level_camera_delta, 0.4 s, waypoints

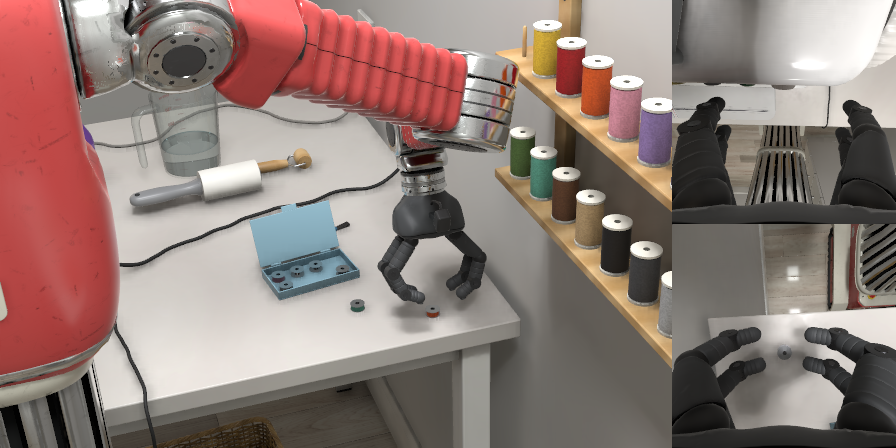R 83 841 1282, 6 95 -30, -97 -1 -23, 43, tips 18 -31 135, 18 29 131, -18 29 131, -18 -29 130. L -502 633 1259, 0 100 0, 96 0 27, 126, tips 18 74 147, 18 -74 147, -18 -74 147, -18 74 147. Camera 878, -3 49 87, 100 6 0

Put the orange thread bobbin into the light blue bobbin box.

R503507500501500499491t500501497i500496498m500496498r500504498 L500500500
